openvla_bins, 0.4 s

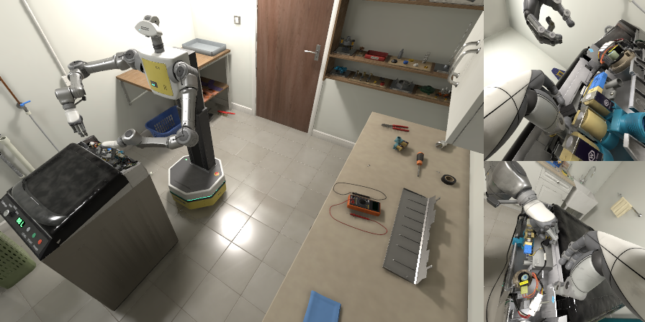R -963 -177 1465, 3 72 69, 43 62 -66, 34, tips 14 25 134, 25 76 135, 6 76 135, -11 43 71. L -840 -18 1463, -46 83 32, 86 33 38, 16, tips 16 -28 122, 17 -74 124, 7 -47 80, -11 -44 71. Base. Camera 1928, -3 -72 -70

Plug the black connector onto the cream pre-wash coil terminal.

128 128 128 128 128 128 84 128 128 128 128 128 128 128 128 128 128 128 128 128 129 128 128 128 128 27 129 124 128 129 132 128 128 128 128 128 128 128 128 128 128
